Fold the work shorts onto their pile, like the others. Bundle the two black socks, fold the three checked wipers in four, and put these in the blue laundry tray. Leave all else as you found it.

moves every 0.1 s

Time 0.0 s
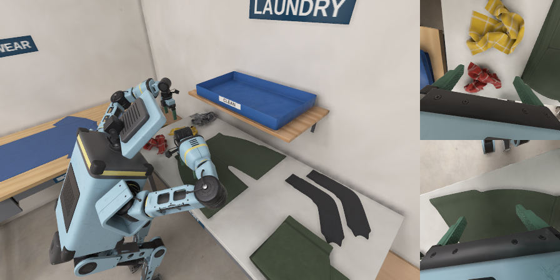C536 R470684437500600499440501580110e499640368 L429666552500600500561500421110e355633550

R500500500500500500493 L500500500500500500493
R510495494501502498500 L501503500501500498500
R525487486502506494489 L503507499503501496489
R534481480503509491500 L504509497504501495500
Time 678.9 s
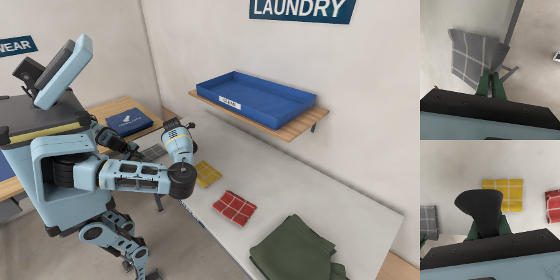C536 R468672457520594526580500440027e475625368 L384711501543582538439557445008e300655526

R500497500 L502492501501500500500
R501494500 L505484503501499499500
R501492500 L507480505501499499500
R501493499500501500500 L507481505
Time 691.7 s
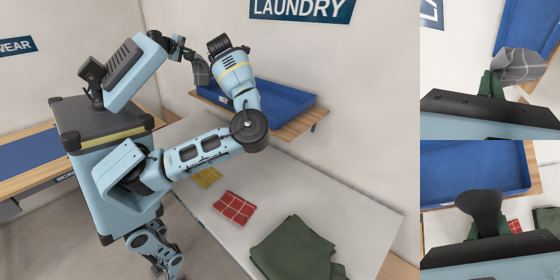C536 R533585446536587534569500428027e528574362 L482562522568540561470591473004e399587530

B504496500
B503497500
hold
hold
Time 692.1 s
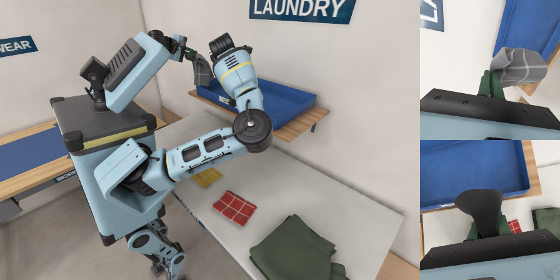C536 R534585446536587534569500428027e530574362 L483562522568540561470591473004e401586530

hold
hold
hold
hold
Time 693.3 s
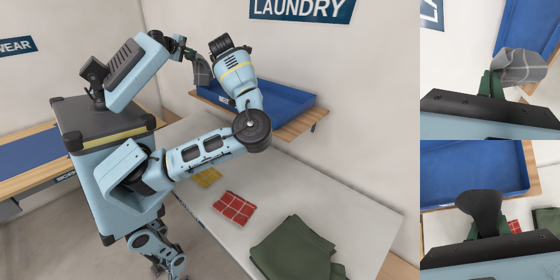C536 R534585446536587534569500428027e530574362 L483562522568540561470592473004e401587530

hold
hold
hold
hold
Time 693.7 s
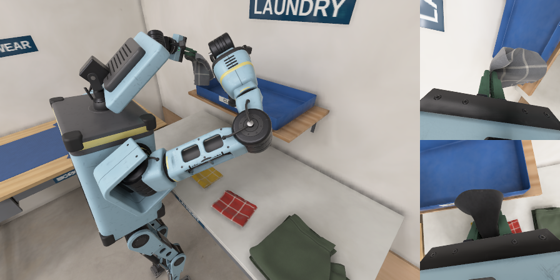C536 R534585446536587534569500428027e530574362 L483562522568540561470592473004e401587530

hold
hold
hold
hold
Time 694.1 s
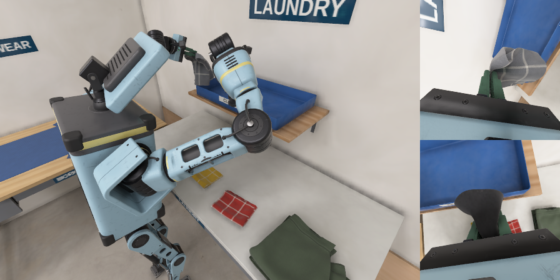C536 R534585446536587534569500428027e530574362 L483562522568540561470592473004e401587530

hold
hold
hold
hold
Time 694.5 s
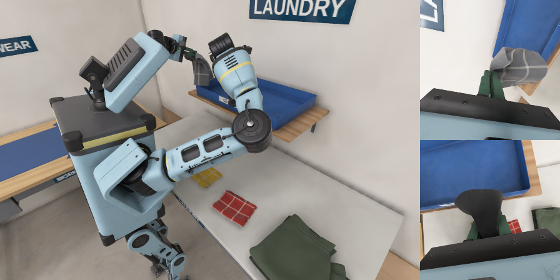C536 R534585446536587534569500428027e530574362 L483562522568540561470592473004e401587530

L503500501
L516498506
L531497511500501500500
L537497513
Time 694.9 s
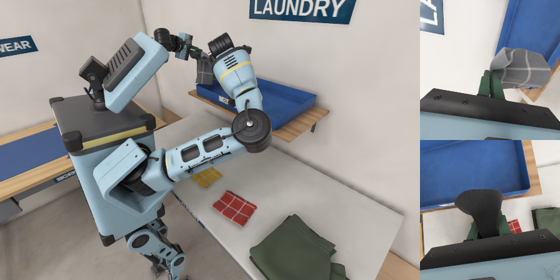C536 R534585446536587534569500428027e530574362 L489561525568541561470591473004e404586528

L537498515500501500500
L535498517
L533499518500501499500
L531499521501501499500
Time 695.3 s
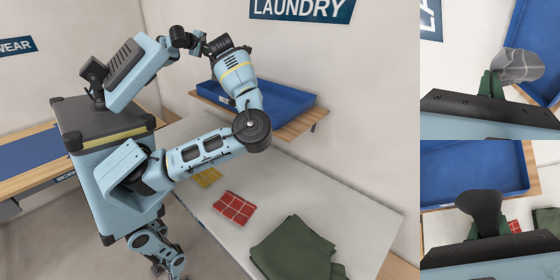C536 R534585446536587534569500428027e530574362 L507560533569541560469591473004e413585524

L530501524501501499500
L530503526502501498500
L531506527
L531508527502500498500
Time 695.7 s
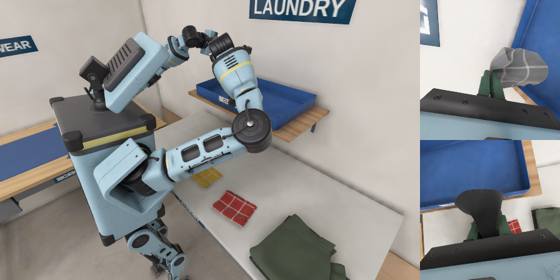C536 R534585446536587534569500428027e530574362 L521562544570539560470592475004e419586520

L530509526502500497500
L528511525502500497500
L525512523502500497500
L523513521502500498500
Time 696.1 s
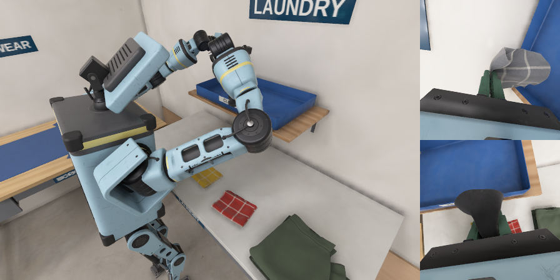C536 R534585446536587534569500428027e530574362 L533567555571535561474594477004e426587515

L521515519502500498500
L519517517
L517520516501500498500
L514520512502500498500
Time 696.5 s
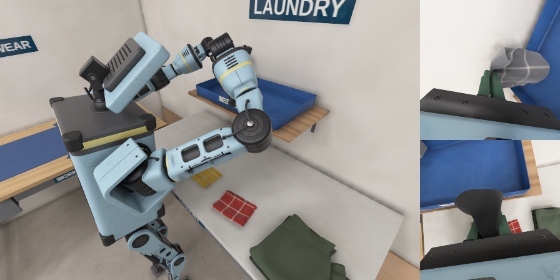C536 R534585446536587534569500428027e530574362 L541575562572532561476595479004e433588509

L510520508
L504519504500500500500
L500518500498500502500
L496516496496500504500
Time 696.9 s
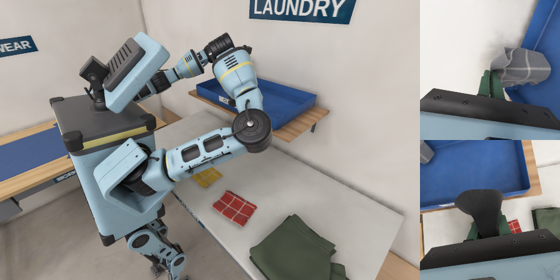C536 R534585446536587534569500428027e530574362 L542582563572533561475594479004e434592509

L492514493494500506500
L488513490493500508500e493498506
L485512487492500510500e493496507
L484511487492500509500e494498506
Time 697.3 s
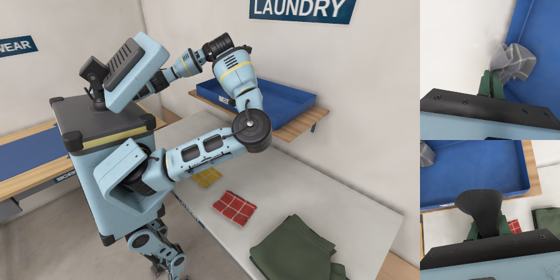C536 R534585446536587534569500428027e530574362 L537589558566549557463587468004e431592512

L486514487492500509500e496501505
L487512488492500509500e497499503
L487514489493500508500e497501503
L492507493496500505500
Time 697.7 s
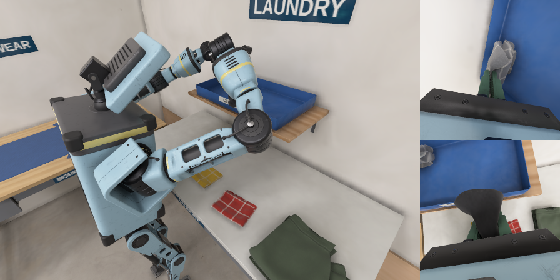C536 R534586446536587534569500428027e530574362 L531594554560561551454579460004e429593514

hold
hold
hold
hold
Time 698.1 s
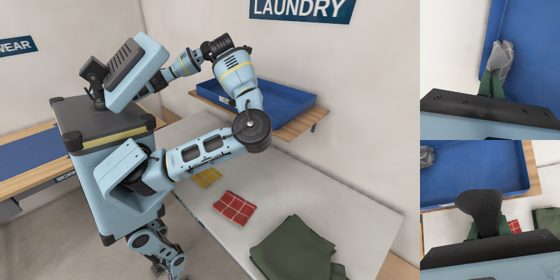C536 R534585446536587534569500428027e530574362 L531595553559563551452578459004e430592513

hold
hold
hold
hold
R517501505
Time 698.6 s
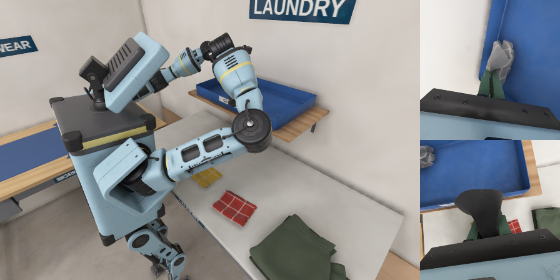C536 R535585446536587534569500428027e530574362 L531594553559563551452578459004e430592513

R533501510500501500500
R538503512500502501500
R537504512
R534504511500502500500
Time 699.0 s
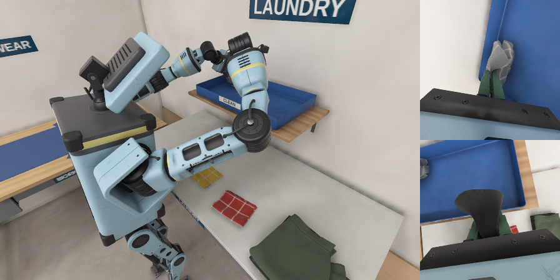C536 R551587451536587533568500426027e530576365 L531595553559563551452578459004e430592513

R532504511
R529506512500501500500
R528509512499502501500
R527512513
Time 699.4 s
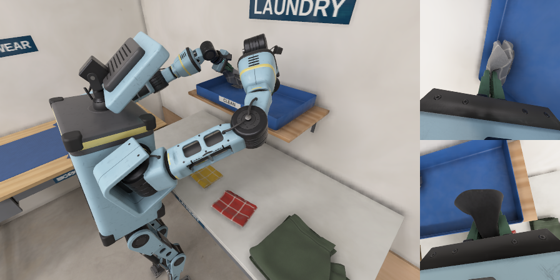C536 R564590455535588531566500425027e530577371 L531594553559563551452578459004e430592513

R527515514499501501500
R525519513498501502500
R522522512
R516522510499500501500
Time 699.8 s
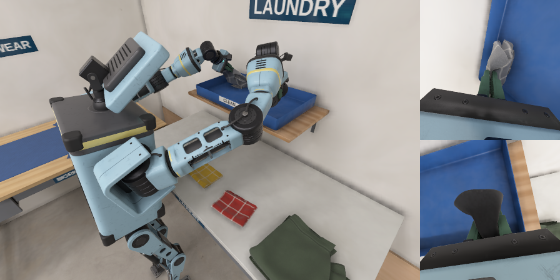C536 R575599460533590529565500424027e528579379 L531595553559563551452578459004e430592513

R511521506498500502500
R507519503498501502500
R504518502499501502500
R502519501498500502500
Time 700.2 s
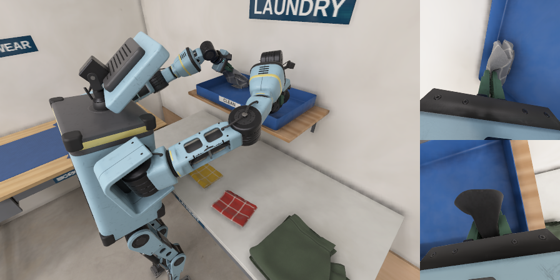C536 R577608462530592526565500424027e528583383 L531594553559563551452578459004e430592513

R502519501 L500500500
R501519501498500502500
R501519500
R500518500498500502500
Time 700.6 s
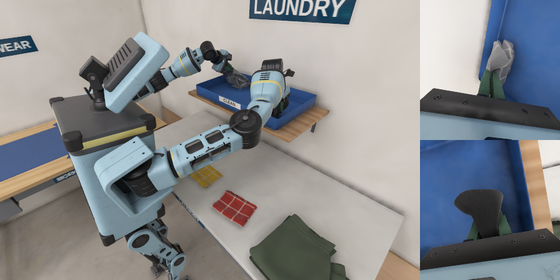C536 R578616462528593524565500424027e529587384 L531594553559563551452578459004e430592513

R500517500498500502500
R500510501
R500503500
hold
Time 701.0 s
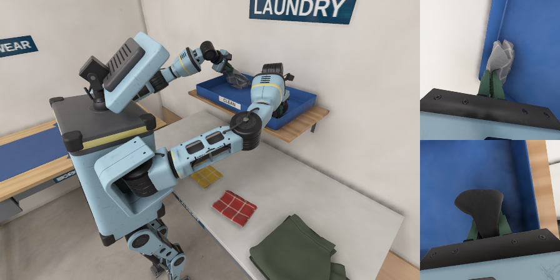C536 R578620462526594522565500424027e529589384 L531594553559563551452578459004e430592513

hold
hold
R501503501500501501506
R501505501499501502518
R499504501
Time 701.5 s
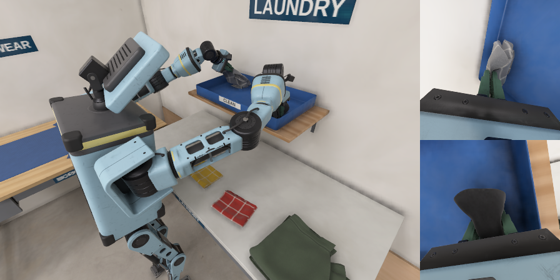C536 R578621462525594522565500424045e529589385 L531594553559563551452578459004e430592513

R499501501499500500515
R499500502500500500500
R498500502500500500515
R498500502
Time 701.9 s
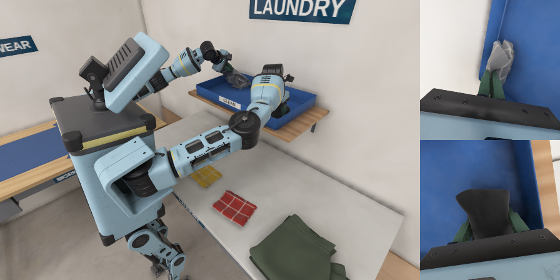C536 R577621463525595521565500424074e528589386 L531594553559563551452578459004e430592513

R498500502500500500516
R498499502
R498499502500500500508
hold
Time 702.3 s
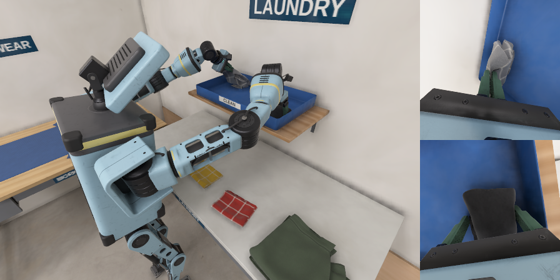C536 R577621464525595521565500424096e528589387 L531594553559563551452578459004e430592513

R500499500
R500497499
R500494499501500500500
R499487498501500499500
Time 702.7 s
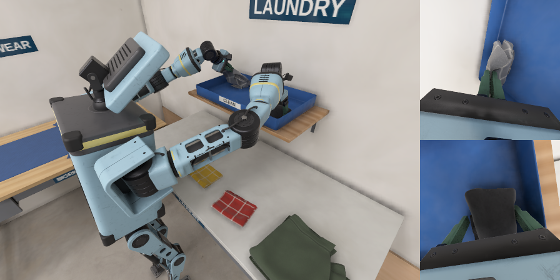C536 R576620464525595521565500424096e528588386 L531594553559563551452578459004e430592513

R497481497501500498500
R495476497501500498500
R494474496502500499500
R493472495503500498500
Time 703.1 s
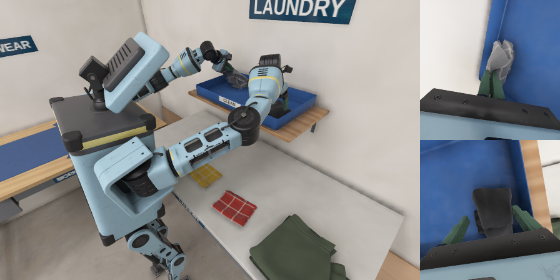C536 R575610462527593524564500424096e528584384 L531594553559563551452578459004e430592513

R493472494503500496500
R491470494503500496500
R489471494503500497500
R493481496502500498500
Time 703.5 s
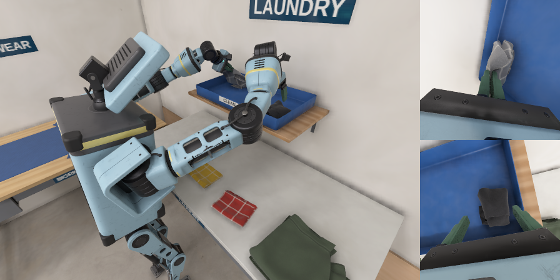C536 R571597460533590528564500424096e528579379 L531594553559563551452578459004e430592513

hold
R500500500
hold
R499499500500499500495
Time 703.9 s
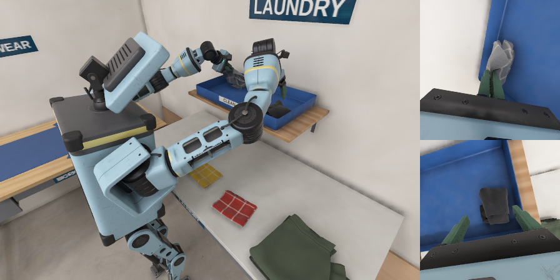C536 R570595460533590528564500423096e528578379 L531595553559563551452578459004e430592513

R492494503503496497500 L503494502502500497500
R482486507506492494493 L508488506504500495500
R477483509507489493500 L510484508506500493500
R477484511507488493497 L510483509506500492500
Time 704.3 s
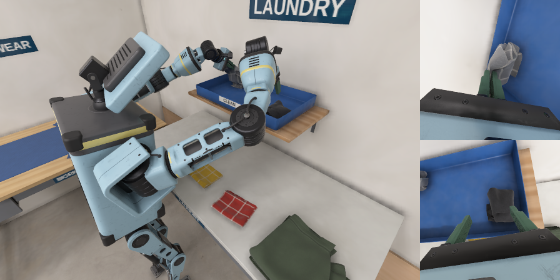C536 R564590462536585538572500431085e529578375 L534590555563556554458583464004e430591512

R478489513508488493500 L510484510506500493500
R478493515509488494496 L511482509506500493500
R479495515509488495500 L511481508506500493500
R480495516509488495496 L510481509506500493500
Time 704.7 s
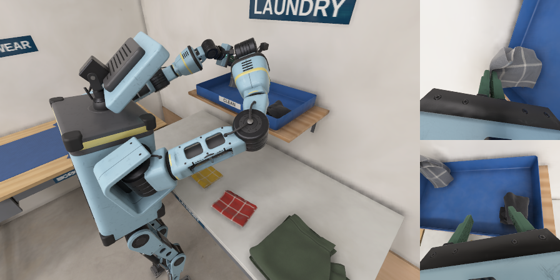C536 R554586469536576555584500445078e531580371 L538582559568544558467590471004e432589510

R480496517509488495500 L508482508506500494500
R480497517509487495496 L507485506506500494500
R482499517510487496500 L505486505505500495500
R483500516510488497496 L504489504503500497500
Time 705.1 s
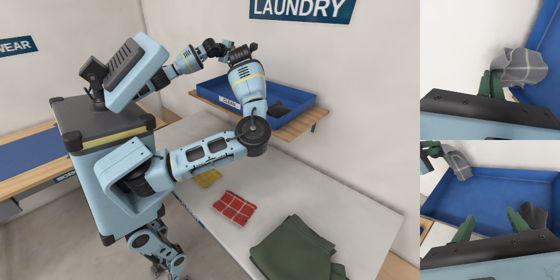C536 R546585477529564571593500462070e532585370 L541576562572534561474594478004e434587507

R483502515510488497500 L504489502502500497500
R484503515510488497500e504513496 L503491501502500497500
R489503511507491498500 L501495501
hold
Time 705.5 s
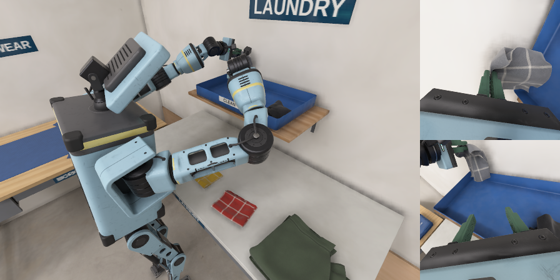C536 R540587483519554582598500478066e534590369 L543572563573530562478595481004e435586506

hold
hold
hold
hold
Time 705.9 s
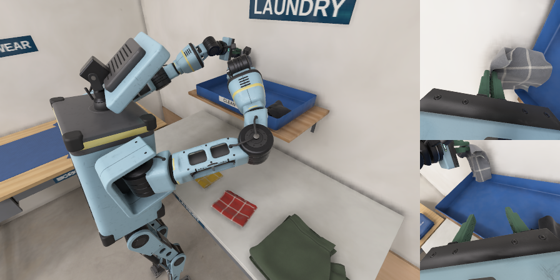C536 R540586483518553583598500479066e534590369 L543572563573529562478596481004e435586506

hold
R501501500 L501500501
hold
L500500500
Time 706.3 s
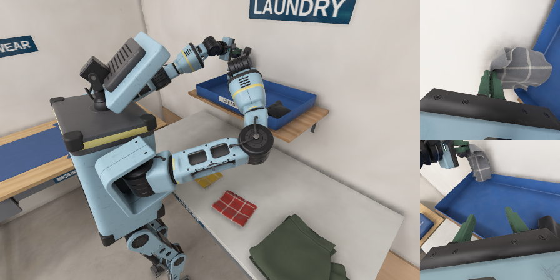C536 R540587483518553583598500478066e534591369 L543572563573529562478596481004e436586506

hold
R500500501
hold
hold
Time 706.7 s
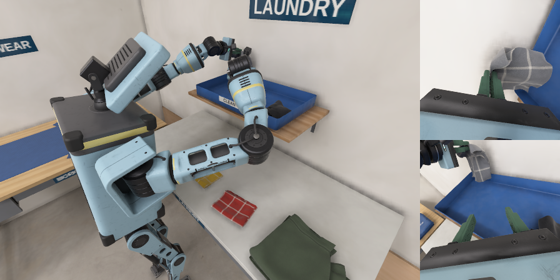C536 R540587483518553583598500478066e534591369 L543572563573529562478596481004e436586506

hold
hold
hold
hold
